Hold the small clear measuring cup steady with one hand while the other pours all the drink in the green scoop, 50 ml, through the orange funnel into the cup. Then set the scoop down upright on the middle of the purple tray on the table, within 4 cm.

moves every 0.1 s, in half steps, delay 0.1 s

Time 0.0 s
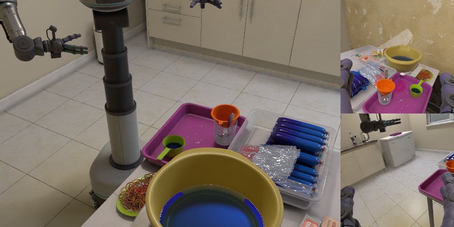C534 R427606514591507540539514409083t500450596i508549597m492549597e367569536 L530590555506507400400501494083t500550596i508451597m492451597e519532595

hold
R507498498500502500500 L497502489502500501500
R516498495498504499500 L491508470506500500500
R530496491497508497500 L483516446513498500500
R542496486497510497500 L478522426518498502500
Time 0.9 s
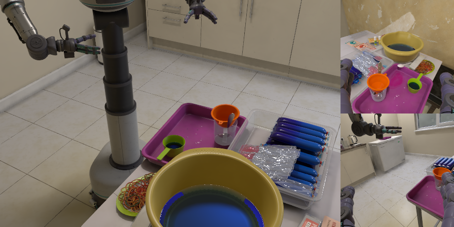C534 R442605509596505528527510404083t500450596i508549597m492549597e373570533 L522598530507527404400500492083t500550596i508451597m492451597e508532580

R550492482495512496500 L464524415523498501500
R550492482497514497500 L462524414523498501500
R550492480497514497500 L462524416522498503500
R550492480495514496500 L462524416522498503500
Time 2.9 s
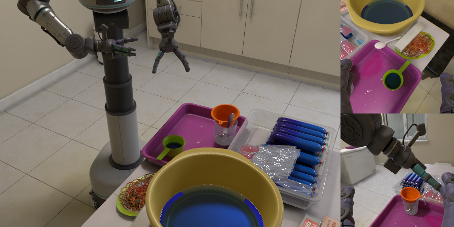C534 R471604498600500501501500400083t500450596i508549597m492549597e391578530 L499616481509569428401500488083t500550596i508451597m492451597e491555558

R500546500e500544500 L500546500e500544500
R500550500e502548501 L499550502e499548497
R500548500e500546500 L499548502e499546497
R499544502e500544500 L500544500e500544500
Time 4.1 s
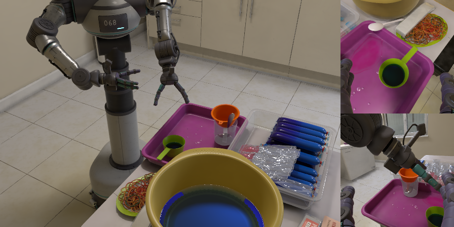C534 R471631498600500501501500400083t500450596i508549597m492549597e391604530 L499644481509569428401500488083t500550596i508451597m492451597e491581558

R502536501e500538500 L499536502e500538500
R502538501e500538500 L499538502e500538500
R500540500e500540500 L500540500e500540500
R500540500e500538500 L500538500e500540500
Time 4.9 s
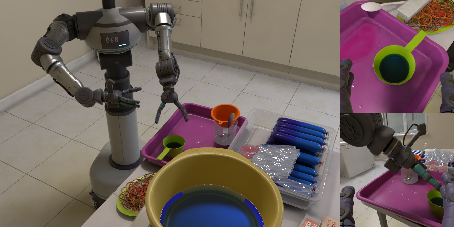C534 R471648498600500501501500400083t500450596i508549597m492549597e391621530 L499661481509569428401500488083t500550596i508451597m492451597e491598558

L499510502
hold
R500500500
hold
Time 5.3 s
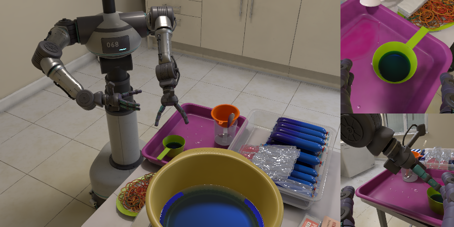C534 R471650498600500501501501400083t500450596i508549597m492549597e391625530 L499663481509569428401500488083t500550596i508451597m492451597e491602558

hold
L502516492
L505536485
L505548477
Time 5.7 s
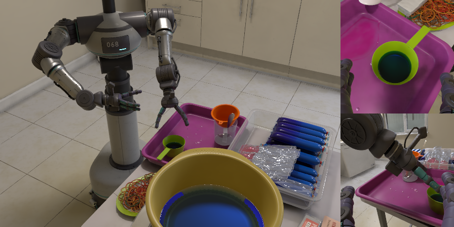C534 R471650498600500501501500400083t500450596i508549597m492549597e391625530 L499666480508569428401500488083t500550596i508451597m492451597e491606557

L503554472
L502548473
L502538480
L502526488
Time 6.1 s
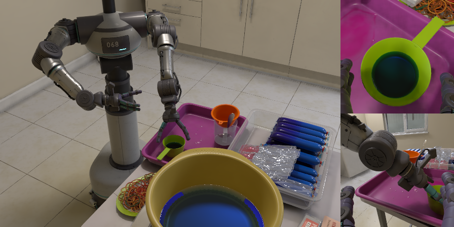C534 R471650498600500501501500400083t500450596i508549597m492549597e391625530 L500676474509569429401500488083t500550596i508451597m492451597e492620554

L501516492
L499508496
hold
hold
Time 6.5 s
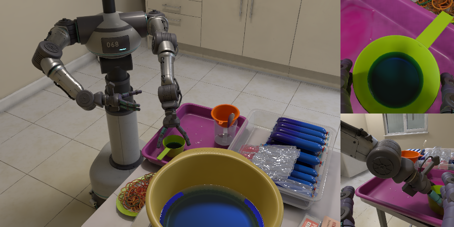C534 R471650498600500501501500400083t500450596i508549597m492549597e391625530 L500679473509569428401500488083t500550596i508451597m492451597e492625554

hold
Lt500496500i500504500m500504500
Lt500495500i500505500m500505500
Lt500495500i500505500m500505500
Lt500496500i500504500m500504500
Lt500496500i500504500m500504500
Li500504500m500504500
Lt500497500i500504500m500504500
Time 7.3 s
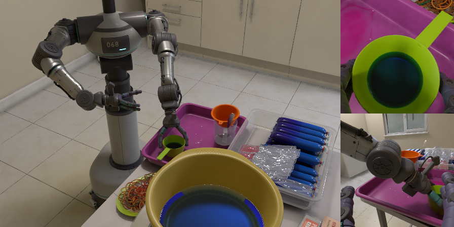C534 R471650498600500501501500400083t500450596i508549597m492549597e391625530 L500679473509569428401500488072t500542596i508459597m492459597e492625554

Lt500497500i500504500m500504500
Li500504500m500504500
Lt500497500i500504500m500504500
Lt500502500i500499500m500504500
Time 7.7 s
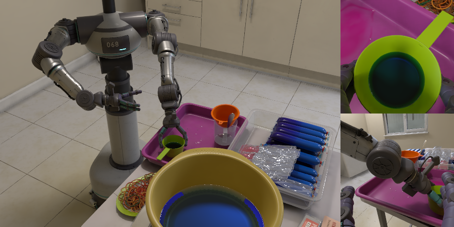C534 R471650498600500501501500400083t500450596i508549597m492549597e391625530 L500679473509569428401500488066t500540596i508462597m492463597e492625554

Lm500505500
Lt500496500i500503500m500502500
Lt500489501i500508501m500504501
Lt500486501i500510501m500506501
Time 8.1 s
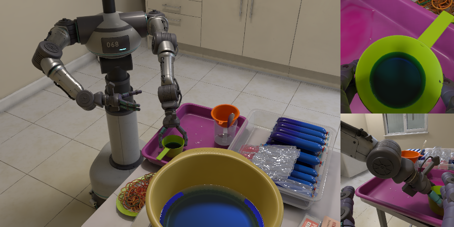C534 R471650498600500501501500400083t500450596i508549597m492549597e391625530 L500679473509569428401500488066t500540596i508462597m492464597e492625554

Lt500489501m500508501
Lt500489500i500510500m500509500
hold
hold
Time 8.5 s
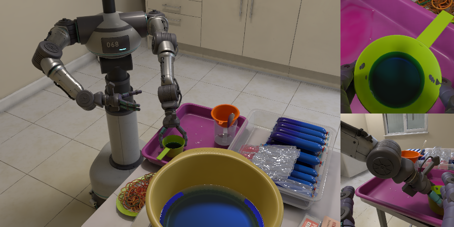C534 R471650498600500501501500400083t500450596i508549597m492549597e391625530 L500679473509569428401500488064t500539596i508463597m492464597e492625554

hold
hold
L499486502
L499470502
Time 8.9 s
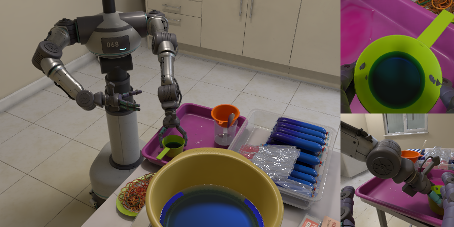C534 R471650498600500501501500400083t500450596i508549597m492549597e391625530 L500679473509569428401500488063t500539596i508463597m492465597e492625554

L498444508
L495422515500502500500
L491412529
L487416542502502501500
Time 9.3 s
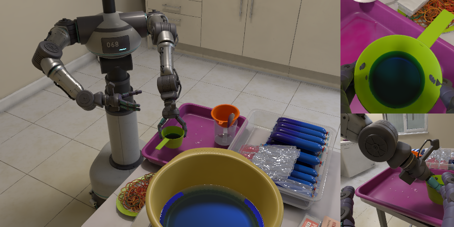C534 R471650498600500501501500400083t500450596i508549597m492549597e391625530 L499668475508569428401500489063t500539596i508463597m492465597e492613555

L482428557502504501500
L476440568500504500500
L474454576
L476468574500502500500
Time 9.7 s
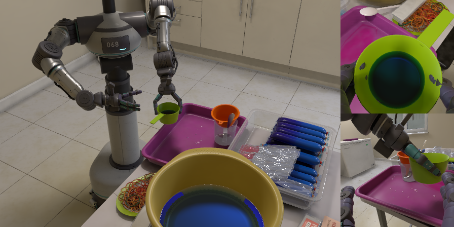C534 R471650498600500501501500400083t500450596i508549597m492549597e391625530 L495651488506569428400500491063t500539596i508463597m492465597e488588566

L482480555
L489490534
L495496517
L498498506
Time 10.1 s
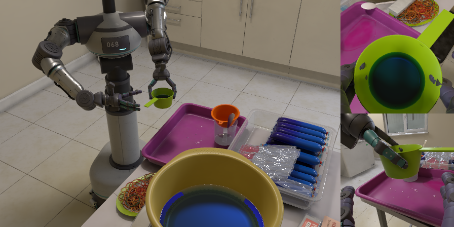C534 R471650498600500501501500400083t500450596i508549597m492549597e391625530 L491647498506569428400500492063t500539596i508463597m492465597e484582572

hold
hold
R519500500
R540498500
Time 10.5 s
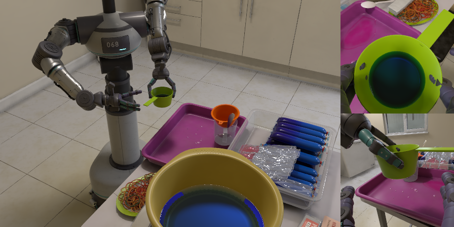C534 R471650498600500501501500400083t500450596i508549597m492549597e391625530 L491647499506569428400500492063t500539596i508463597m492465597e484582572

R559498500498502499500
R565500500
R558500502
R546500502
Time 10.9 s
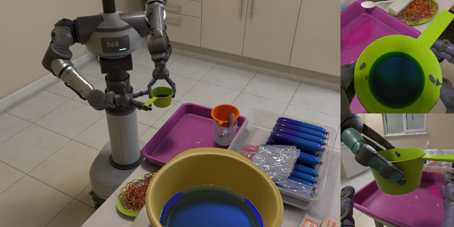C534 R484650498600500501501500400083t500450596i508549597m492549597e403628531 L491647499506569428400500492063t500539596i508463597m492465597e484582572

R532498500
R519498500
R508500501
hold
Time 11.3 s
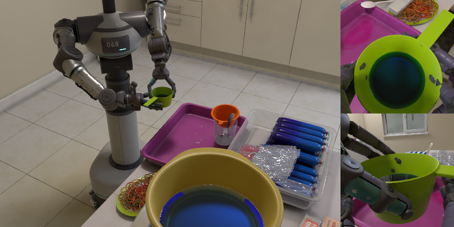C534 R490650498600500501501500400083t500450596i508549597m492549597e409629532 L491647499506569428400500492063t500539596i508463597m492465597e484582572

hold
hold
Rt500503500i500497500m500497500
Rt500505500i500495500m500495500
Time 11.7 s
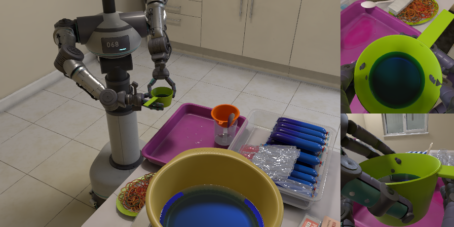C534 R490650498600500501501500400083t500450596i508549597m492549597e409629532 L491647499506569428400500492063t500539596i508463597m492465597e484582572

hold
Rt500504500i500496500m500496500
Rt500504500i500496500m500496500
Ri500496500m500496500
Rt500503500i500496500m500496500
Rt500503500i500496500m500496500
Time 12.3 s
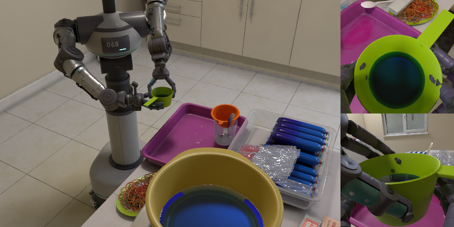C534 R490650498600500501501500400072t500458596i508541597m492541597e409629532 L491647499506569428400500492063t500539596i508463597m492465597e484582572

Ri500496500m500496500
Rt500503500i500496500m500496500
Rt500503500i500501500m500496500
Rt500503500m500496500
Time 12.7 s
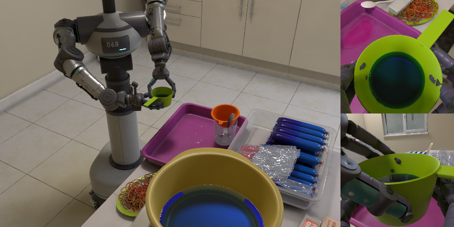C534 R490650498600500501501500400065t500461596i508538597m492536597e409629532 L491647499506570428400500492063t500539596i508463597m492465597e484582572

Rt500503500m500496500
Rt500503500m500501500
Rt500502500
Rt500503500i500496500m500496500
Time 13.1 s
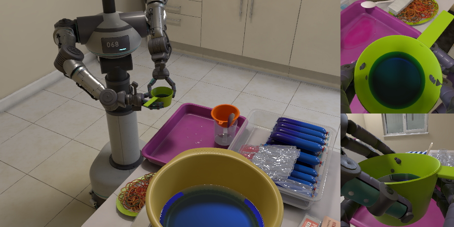C534 R490650498600500501501500400062t500464596i508539597m492536597e409629532 L491647499506569428400500492063t500539596i508463597m492465597e484582572

Rt500508500i500492501m500490500
Rt500512500i500489501m500486500
Rt500512500m500488500
Rt500513500m500488500
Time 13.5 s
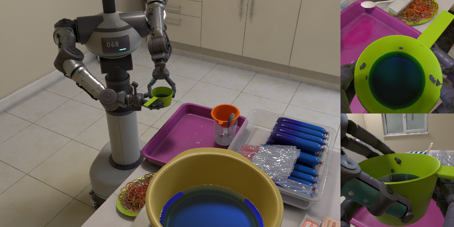C534 R490650498600500501501500400059t500465596i508537597m492534597e409629532 L491647499506570428400500492063t500539596i508463597m492465597e484582572

Ri500490500
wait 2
Lt500494501i500505501m500504500
Lt500499500i500500501m500500501
Lt500501500i500499500m500499500
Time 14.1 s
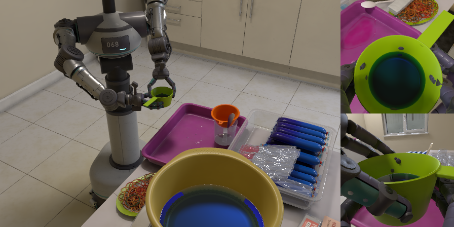C534 R490650498600500501501500400059t500465596i508537597m492534597e409629532 L491647499506570428400500492064t500539596i508463597m492464597e484582572

hold
Lt500501500i500499500m500499500
Lt500501500i500499500m500499500
Lt500505500i500495500m500495500
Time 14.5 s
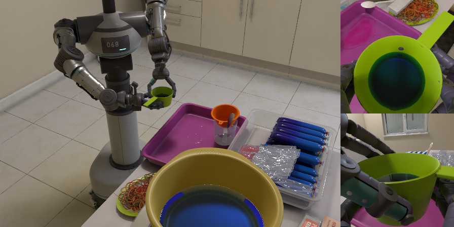C534 R490650498600500501501500400059t500465597i508537597m492534597e409629532 L491647499506569428400500492068t500541596i508461597m492463597e484582572

Lt500507500i500493500m500492500
Lt500508500i500491500m500489500
hold
hold
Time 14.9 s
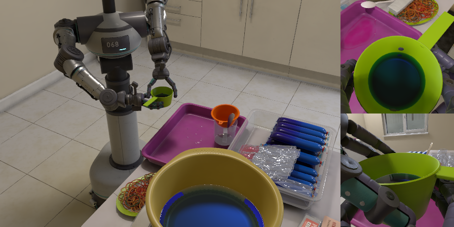C534 R490650498600500501501500400059t500465597i508536597m492534597e409629532 L491647499506569428400500492082t500547596i508454597m492455597e484582572

Li500499500
L500496506
L499490516
L501480538
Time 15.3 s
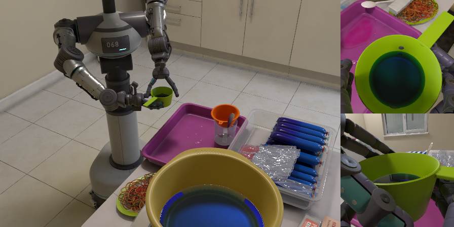C534 R490650498600500501501500400059t500465597i508536597m492534597e409629532 L491646500506570428400500492083t500550596i508451597m492450597e484580573

L505470563498500499500
L518470575492498498500
L536480577485494495500e479468552
L551496564477492493500
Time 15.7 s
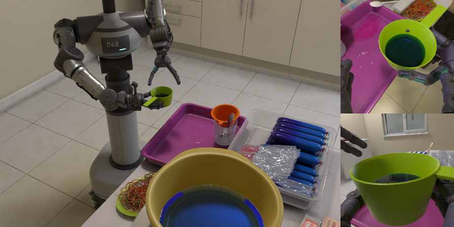C534 R490650498600500501501500400059t500465597i508536597m492534597e409629532 L495641515509565424401502490083t500550596i508451597m492450597e482573585

L564512543473492491500
L575526522474490490500
L577536503474490490500
L574542492474490490500
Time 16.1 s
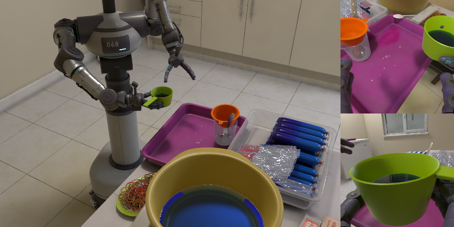C534 R490650498600500501501500400059t500465597i508536597m492534597e409629532 L510645521518548414402506483083t500550596i508451597m492450597e484576578

L572544485472490489500
L569546476471490491500
L566546471471490491500e547578444
L563546466474490490500
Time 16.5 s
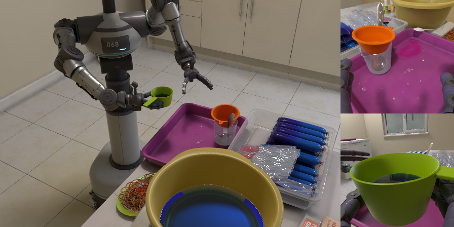C534 R490650498600500501501500400059t500465597i508536597m492534597e408629532 L524654517526531409404508475083t500550596i508451597m492450597e493587568

L560546458476492490500
L549538459481494494500
L532524466490496497500
L515512480
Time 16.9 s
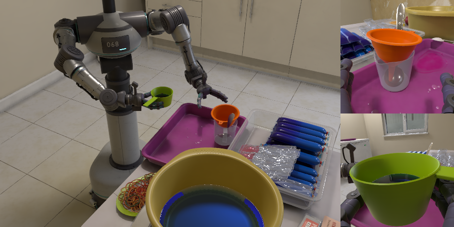C534 R490650498600500501501500400059t500465597i508536597m492534597e409629532 L536663508533514407406510468083t500550596i508451597m492450597e502606560

L505504491
hold
hold
hold
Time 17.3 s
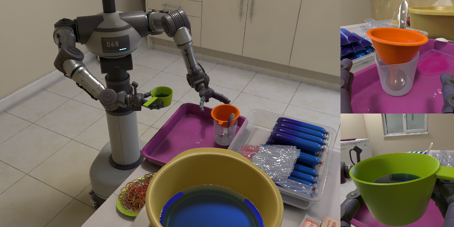C534 R490650498600500501501500400059t500465597i508536597m492534597e409629532 L537663506533514407406510468083t500550596i508451597m492450597e503607560

L505502483
L512506464498500499500
L518510451
L520510443
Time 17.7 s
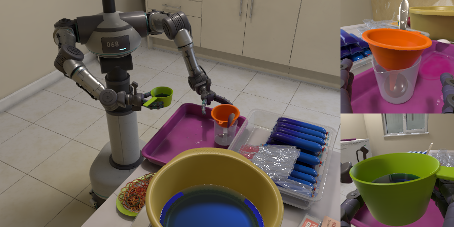C534 R490650498600500501501500400059t500465597i508536597m492534597e409629532 L539665500533514407406510468083t500550596i508451597m492450597e504611559

L516508449
L513506460
L509506473
L505504483
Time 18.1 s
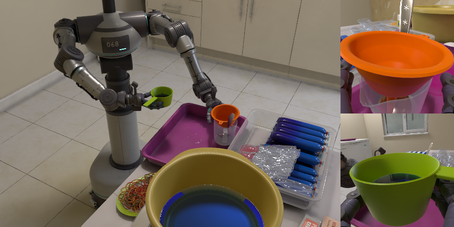C534 R490650498600500501501500400059t500465597i508536597m492534597e409629532 L542666491533514407406510468083t500550596i508451597m492450597e505617558

hold
hold
hold
L500498500
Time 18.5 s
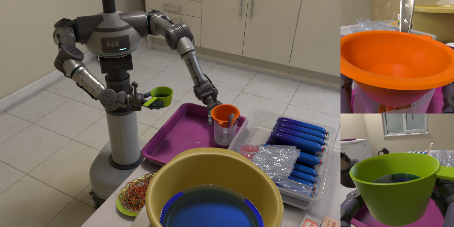C534 R490650498600500501501500400059t500465597i508536597m492534597e409629532 L543667490533514407406510468083t500550596i508451597m492450597e506619558

Lt500497500i500502500m500502500
Lt500494500i500505500m500506500
Lt500491500i500508500m500508500
Lt500491500i500510500m500510499
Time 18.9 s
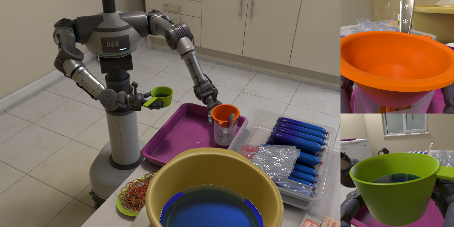C534 R490650498600500501501500400059t500465597i508536597m492534597e409629532 L543667489533514407406510468080t500546596i508454597m492455597e506619558

Lt500497500i500504499m500503499
Lt500503500i500504500m500498500
Lt500497502i500502501m500504502
Lt500489502i500507501m500510502
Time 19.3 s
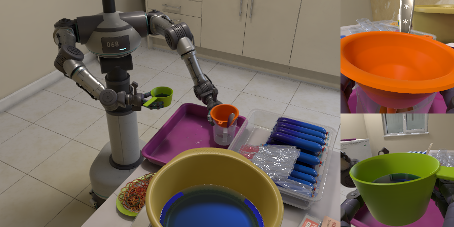C534 R490650498600500501501500400059t500465597i508536597m492534597e409629532 L543667489533514407406510468074t500544596i508461597m492457597e506619558

Lt500481501i500513501m500516501
Lt500482501m500516501
Lt500483500i500510500m500518501
Li500508500m500519501
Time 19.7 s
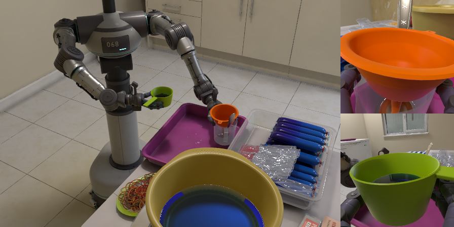C534 R490650498600500501501500400059t500465597i508536597m492534597e409629532 L543667489533514407406510468066t500540597i508467598m492458597e506619558

hold
Lm500519501
hold
hold
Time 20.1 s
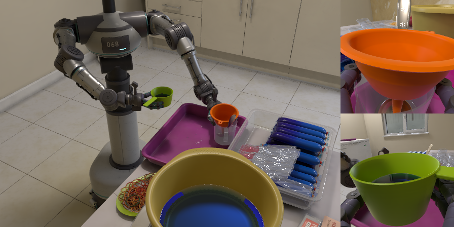C534 R490650498600500501501500400059t500465597i508536597m492534597e409629532 L543667489533514407406510468065t500539596i508467598m492458597e506619558

L497494503
L493490508
L483488520499498502500e482476496
L471484531
L460486540500494500500
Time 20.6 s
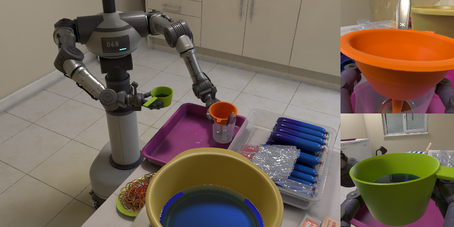C534 R490650498600500501501500400059t500465597i508536597m492534597e409629532 L541665491534514407406509467065t500539596i508467598m492458597e504616558

R501498503 L453490548500488500500
R511492506 L450494551500486500500
R524486512500504500500 L450496551500486500500
R541486522499512502500 L452500552500486500500
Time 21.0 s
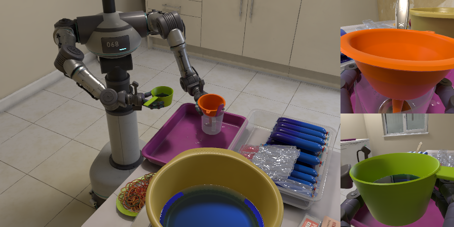C534 R491650498600500501501500400059t500465597i508536597m492534597e409629532 L531663501540514409408509461065t500539596i508467598m492458597e497607558

R555486530494520505500 L453504550500488500500
R552492529486520510500 L459506542500490500500
R539498523479516519500 L466508533e474504496
R528502517476512522500 L474510528500498500500
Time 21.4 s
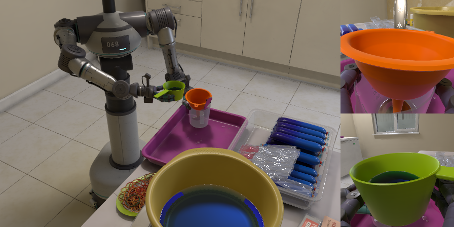C534 R502647504599505487488492401059t500465597i508536597m492534597e412629533 L521664512549514414413509452065t500539596i508467598m492458597e488604557

R525504514474510523500 L481510521
R523504514473508525500 L488510511
R521504513476508524500 L494508506
R520506510482506517500t500515499i500489500m500488499
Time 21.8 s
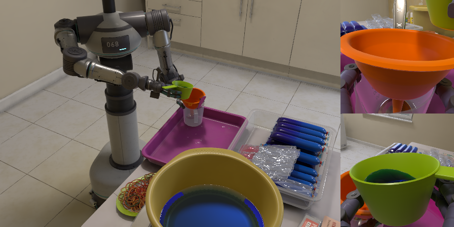C534 R507648507596517479484473405059t500465597i508536597m492534597e413632534 L517666516549514414413509452065t500539596i508467598m492458597e487605557

R518508510491504510500
R511504506
hold
hold
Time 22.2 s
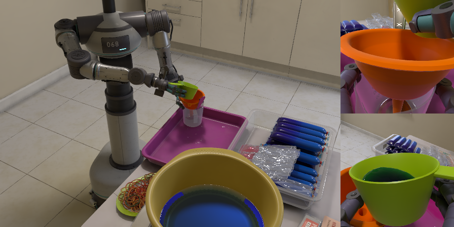C534 R510650509594523474484464408059t500464596i508536597m492533597e417635536 L517667516549514414413509452065t500539596i508467598m492458597e487606556

Lm500520501
hold
hold
hold
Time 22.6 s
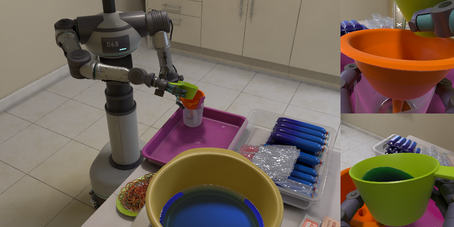C534 R510650509594523474484464408059t500464596i508536597m492533597e417635536 L517667516549514414413509452065t500539596i508467598m492458597e487606556

hold
hold
hold
hold
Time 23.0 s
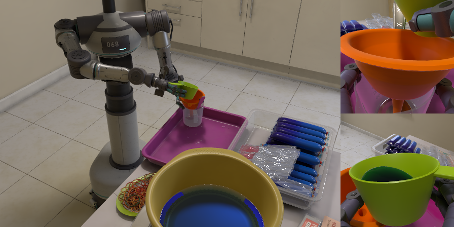C534 R510650509594523474484464408059t500464596i508536597m492533597e417635536 L517667516549514414413509452065t500539596i508467598m492458597e487606556

hold
R500498500491498508500
R501496498485496514500
R503494499479492519500e513456500
